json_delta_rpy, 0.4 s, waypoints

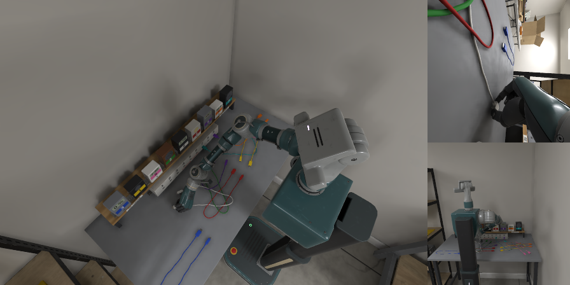R 468 202 13, 49 52 -70, -72 69 1, 7, tips 15 30 124, 15 60 126, 6 44 74, -10 40 66, -21 39 59. Base. Camera 120 353 1119, 34 -44 -83, -79 -61 0

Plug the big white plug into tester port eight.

{"arm": {"position": {"x": 1.0, "y": -1.3, "z": -2.3}, "rotation": {"roll": -0.3, "pitch": 0.0, "yaw": -0.1}, "grip": 0.00, "thumb": {"thumb_x": 2.0, "thumb_y": 18.0, "thumb_z": -6.0}, "index": {"index_x": 4.0, "index_y": -20.0, "index_z": -8.0}, "middle": {"middle_x": 0.1, "middle_y": 0.2, "middle_z": -5.2}, "ring": {"ring_x": 0.0, "ring_y": 0.0, "ring_z": -5.2}, "little": {"little_x": 1.5, "little_y": 0.0, "little_z": -5.2}}}
